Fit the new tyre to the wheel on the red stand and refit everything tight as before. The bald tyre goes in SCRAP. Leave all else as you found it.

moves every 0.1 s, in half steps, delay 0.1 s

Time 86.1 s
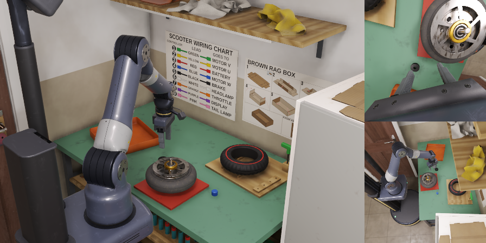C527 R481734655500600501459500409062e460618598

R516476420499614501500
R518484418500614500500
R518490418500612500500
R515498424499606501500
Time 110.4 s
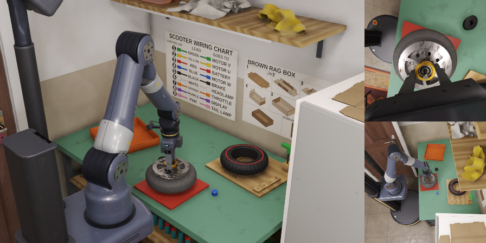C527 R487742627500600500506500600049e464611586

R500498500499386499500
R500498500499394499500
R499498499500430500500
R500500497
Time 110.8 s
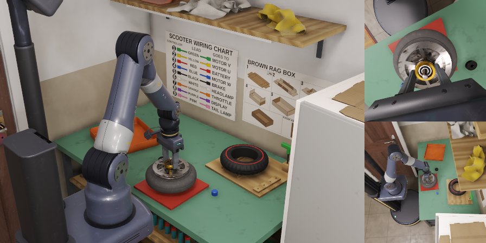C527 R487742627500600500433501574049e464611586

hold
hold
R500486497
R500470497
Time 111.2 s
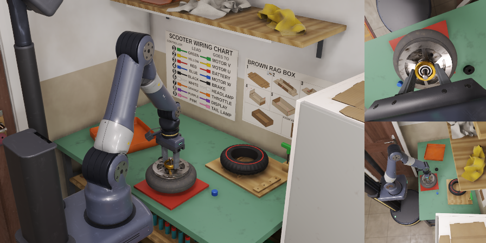C527 R487741627500600500429500571049e464611586

R500454497
R500448500
R503456509500510500500
R507470518500522500500
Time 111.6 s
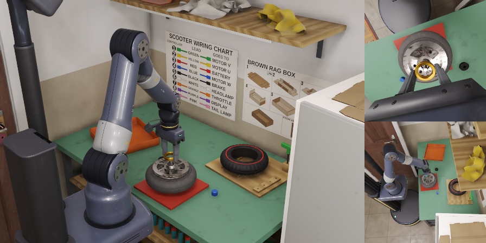C527 R487732627500600500430500572049e461608580

R515490541500540500500
R525508565500558500500
R533524585501576501500
R536534597501588501500
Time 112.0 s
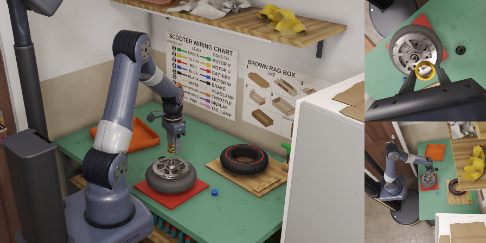C527 R491731639500600500460500592049e462610584

R534544598500590500500
R533552597501592499500
R532564587503594500500
R529576572503592500500
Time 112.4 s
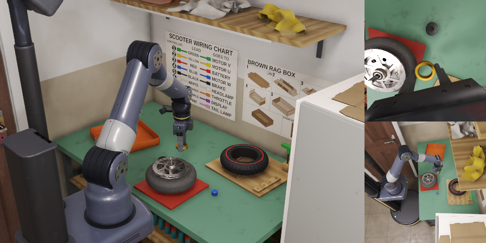C527 R498742660500600499526501596049e470623601

R521588550501588499500
R511588528501578499500
R504572510503554500500
R501556501503532500500
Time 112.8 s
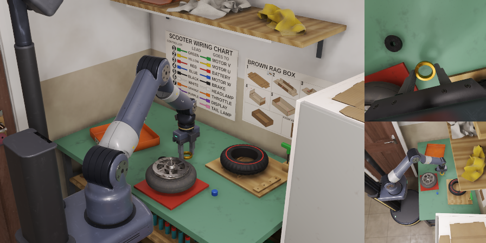C527 R502762670500600500579500561049e476643616

R501536499501514499500
R500522497500504500500
R499508499
R500502497
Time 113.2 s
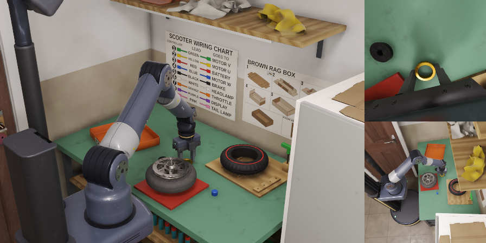C527 R502768670500600500583500556049e477646617

hold
hold
R499500499500500500513
hold
R499498499
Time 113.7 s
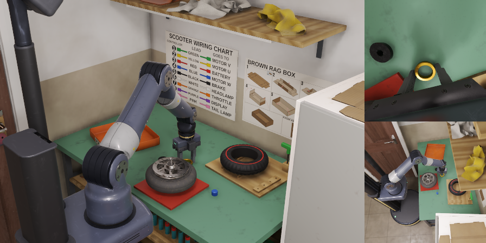C527 R502768670500600500583500556057e477646618

hold
hold
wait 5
R500478497
R499458496
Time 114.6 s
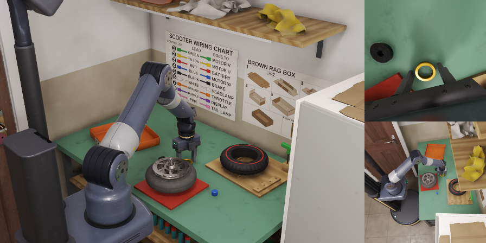C527 R502768670500600500583500556062e477646618

R495434486501506499500
R492418474500516500500
R482412447500530500500
R474420425500542500500
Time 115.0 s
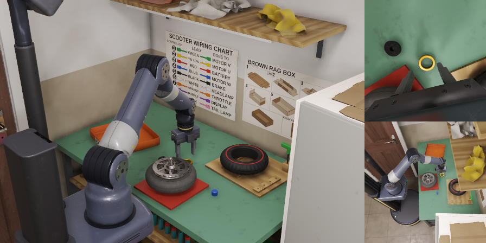C527 R501755667500600500586500551062e474636612

R468426408500552500500
R469436402499558501500
R466442399499558501500
R466448399500550500500
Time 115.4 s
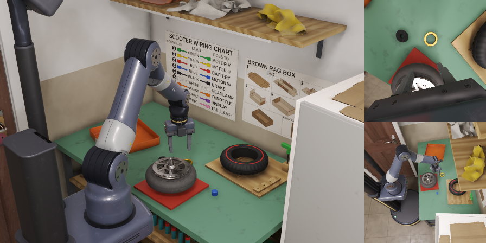C527 R495739650500600500599499517062e468619596

R468462408500534500500
R474476422499522501500
R482496447499512501500
R490510473
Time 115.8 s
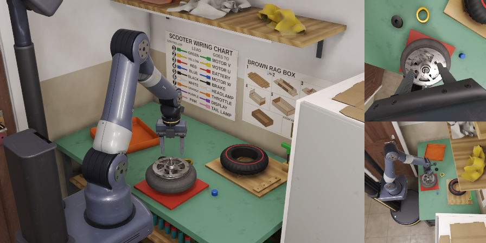C527 R488730630501600501599499489062e461608580

R497510489499502501500
hold
R501500499500500500500
hold
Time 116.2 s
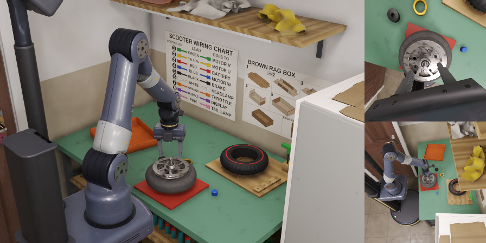C527 R487732627500600500599500486062e460607579

R499502499
R500514500
R501530501
R503538500
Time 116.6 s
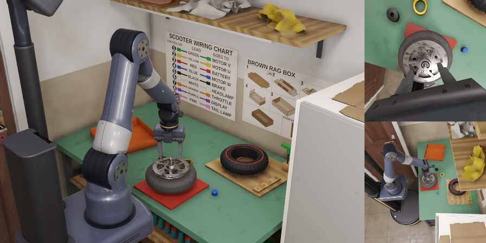C527 R487734627500600500599500486062e461608580

R501538499
R499532499
R499524499
R500514497
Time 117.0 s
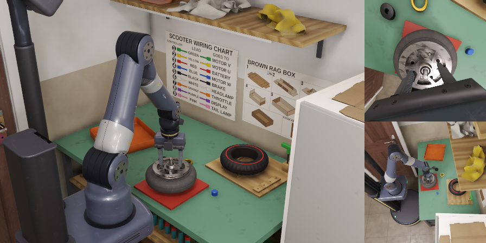C527 R487742627500600500599500486062e464611586

R501510499
hold
hold
hold
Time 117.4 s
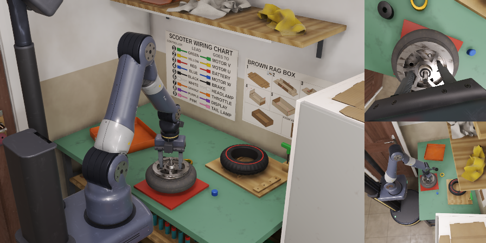C527 R487744627500600500599500486062e465613588

R500498497500500500460
R500498497500500500460
R500500497500500500460
R499500499500500500460
R499500499500500500490
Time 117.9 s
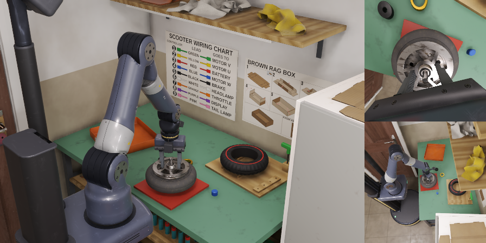C527 R487744627500600500599500486053e465613588

R499500499500500500490
R501500499500500500490
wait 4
R499486499
R499470499
R500448497
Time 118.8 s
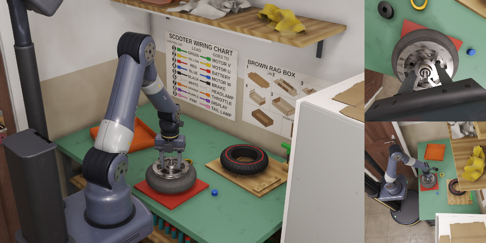C527 R487743627500600500599500486053e465612587

R499434499
R493434504
R480450514
R456472535
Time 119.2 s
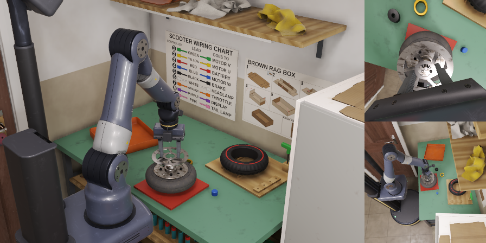C527 R486731628500600500599500486053e460607579

R433490554
R419510568501500501500
R413526574
R417546570
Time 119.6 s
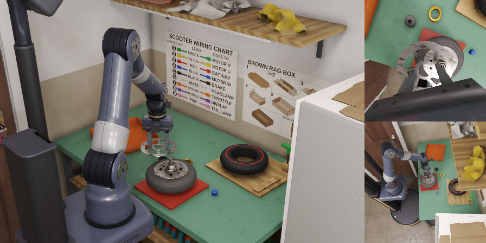C527 R473728639501600500599499486053e454608583

R420560564
R430578557
R443592547
R460602534
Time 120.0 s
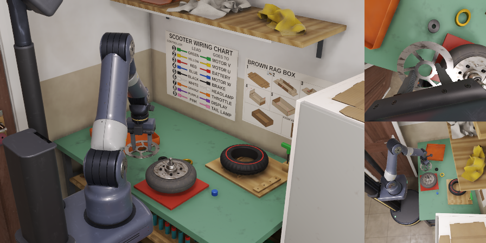C527 R456741653501600500599499486053e449616599

R479598518
R493582507
R499560501
R500540497
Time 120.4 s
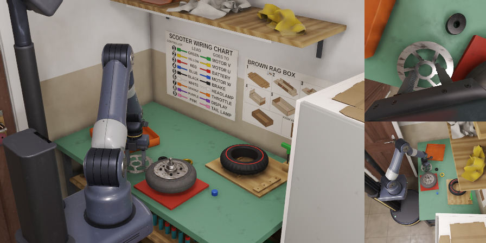C527 R450762658500600500599500486053e447630614

R501524499
R501510499
hold
hold
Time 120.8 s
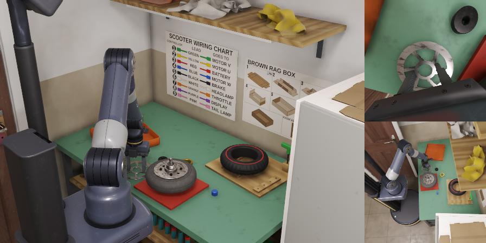C527 R450768658500600500599500486053e447634618

R499502499500500500510
R499500499
hold
hold
hold
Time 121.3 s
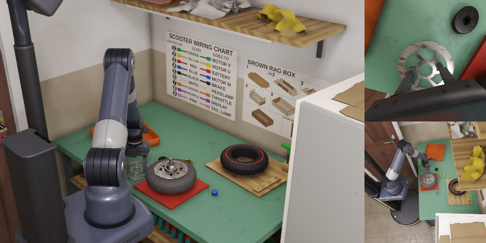C527 R450768658500600500599500486063e447634618

R501480496500500500529
R504458496
R518434496501502499500
R538420496503504497500
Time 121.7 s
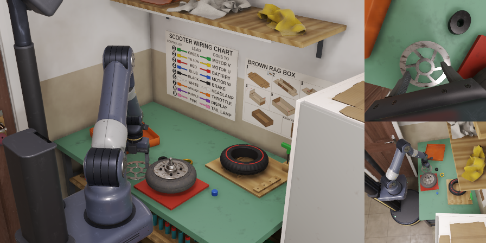C527 R450762658500600500599500486085e447631615

R567420494504508496500
R592430491504510496500
R609442491506510494500
R615452491507512493500
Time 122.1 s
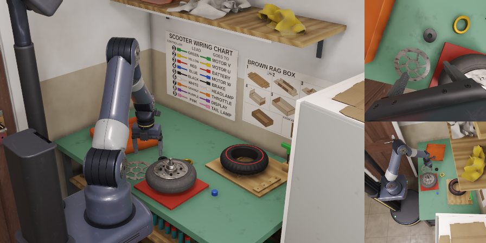C527 R466746657503600503598498480092e453621604

R615462491506514492500
R617468491509516492500
R623472491510520490500
R625474493511522489500
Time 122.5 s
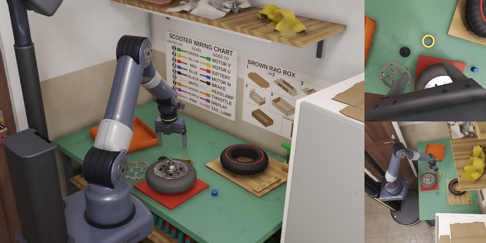C527 R492738656509599509595494469092e462618597

R622480493514522489500
R622482493517522489500
R623484491517524489500
R625484493517524489500
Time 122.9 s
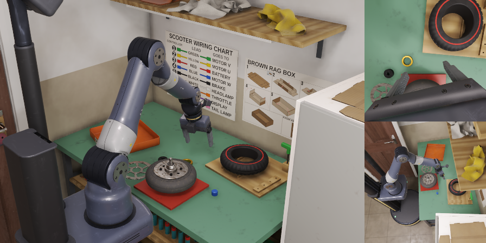C527 R518734655518597517588492453092e472618593

R625486493518524490500
R625488493517522492500
R622488493516520493500
R622490493516518493500
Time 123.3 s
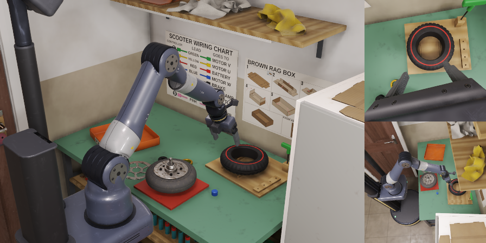C527 R546731653528593525578493438092e483622591

R623490491513516493500
R620492491511514494500
R620494491511510494500
R619494490510508496500
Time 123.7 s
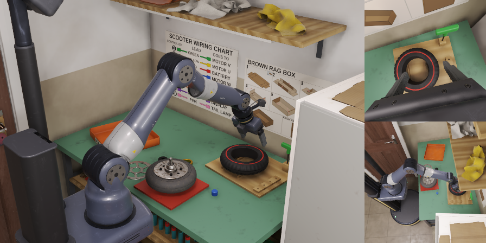C527 R573730652534589530570497429092e495630589

R609494491509508497500
R599496493506506497500
R576498492503504497500
R548498495
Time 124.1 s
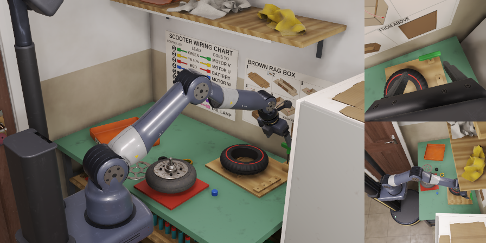C527 R596729651537587532567500425092e507643589

R525496497
R506498500501500499500
hold
hold
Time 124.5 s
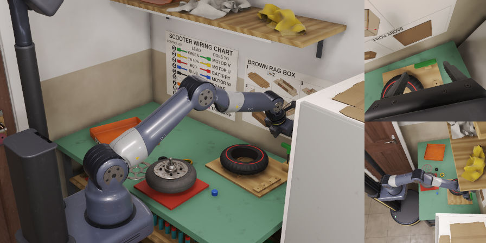C527 R601730650538587533566500425092e511649589

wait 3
R499498501
hold
R499498499
hold
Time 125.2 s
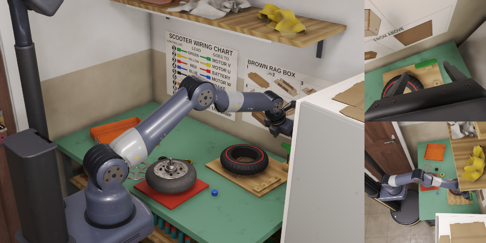C527 R600729651538587533566500425092e511649589

hold
R504516501503496500500
R510532504504492501500
R514540509503494500500
R517538514
R515536516
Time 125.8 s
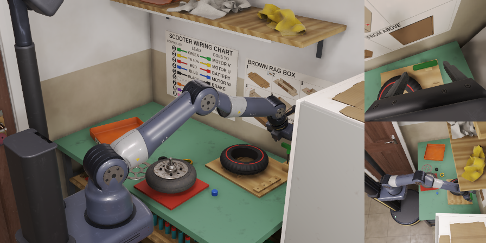C527 R602735652536586536569501427092e513654589

R513530510
R507520507
R504510504
hold
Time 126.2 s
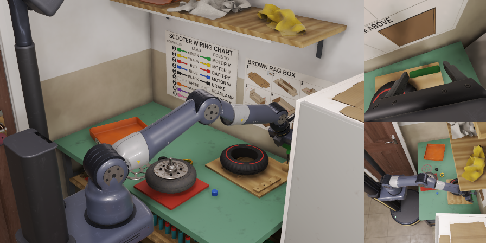C527 R605742654536586536569501428092e516663591

hold
hold
R499498499500500500460
R499498499500500500460
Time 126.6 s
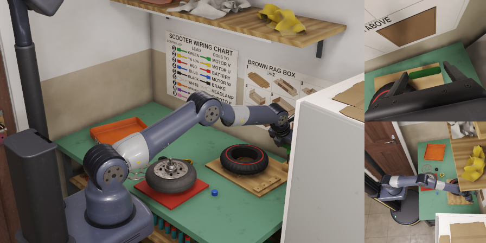C527 R606743655536586536569501428092e516664591

R499498499500500500460
R499498499500500500460
R499498499500500500460
R499498499500500500490
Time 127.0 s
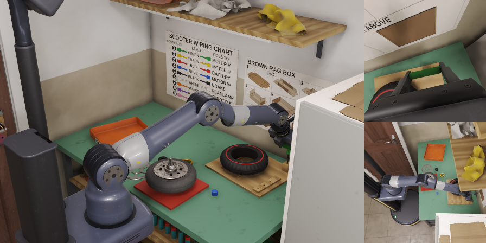C527 R606743655536586536569501428072e516664591

R499498499500500500490
R499498499500500500490
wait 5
R497492500
R499484501497500500500
R499470501
R499458499
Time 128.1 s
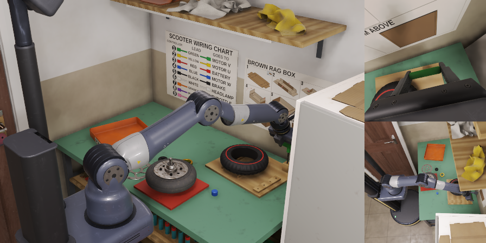C527 R606741655536587535569500428072e516664592

R497446497
R497442497
R499454499
R499470499
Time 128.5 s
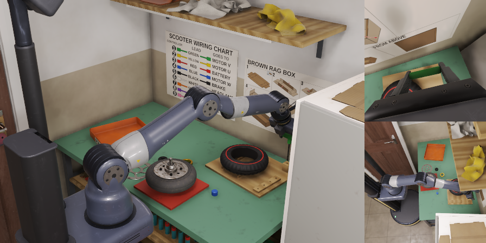C527 R606730655536587535569500427072e514659591

R499486499
hold
hold
hold
R489498489
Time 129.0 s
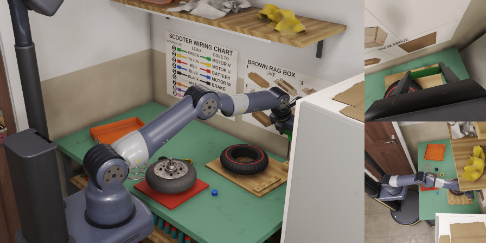C527 R606727655536587534569500428072e514658591

R478500474
R465500459
R453504446501502501500
R441506434501504501500
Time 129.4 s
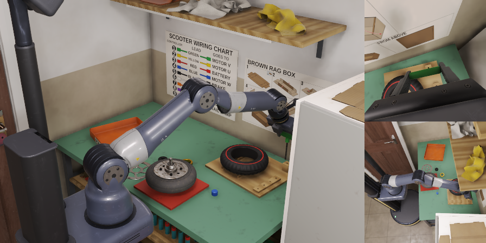C527 R601728650536586535569500427072e511649588

R436510429501506501500
R441512434
R450514446
R468518464
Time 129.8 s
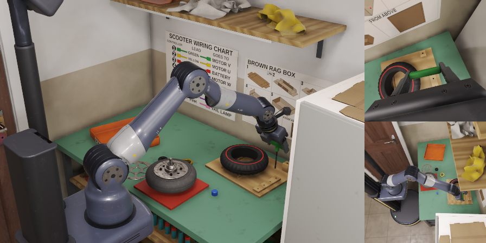C527 R589730636537586535567501425072e504634581

R483520480500502500500
hold
R497502497
hold
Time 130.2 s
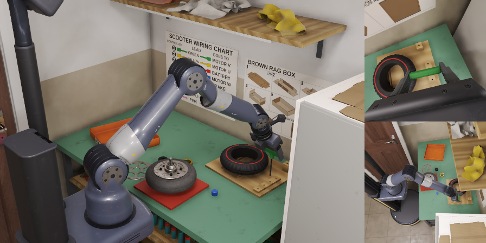C527 R585733631537586534566501425072e503631579

hold
R497510497501500499500
R497522497501500496500
R497526497
R499520499
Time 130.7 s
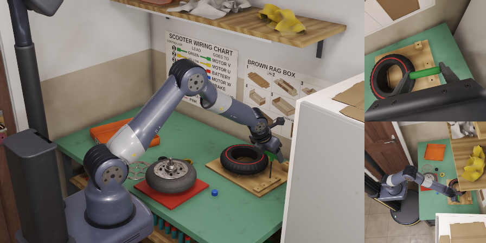C527 R584737631539585535566501425072e504632579

R499516499
R499514499
hold
hold
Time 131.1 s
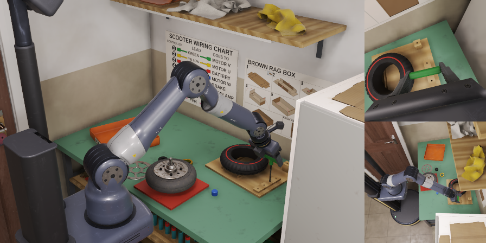C527 R584740631539585535566501425072e505634580

hold
R503506492510498507500
R507510485520498512500
R507510485514500509500
hold
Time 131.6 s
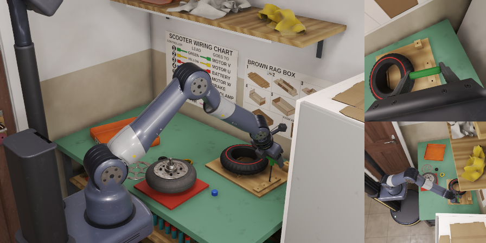C527 R585741630535584542566510426072e507635577

R500510497
hold
R500508497
R500502497
R500496497
